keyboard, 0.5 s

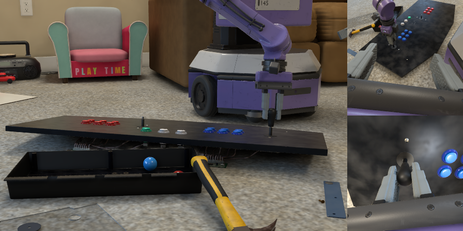R 276 279 1259, -4 99 -13, -100 -4 3, 26. L 566 50 1472, -89 32 -33, -22 33 92, 94. Camera 389, 0 22 98, 100 1 0

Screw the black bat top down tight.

R> k3 e63 l8 x26
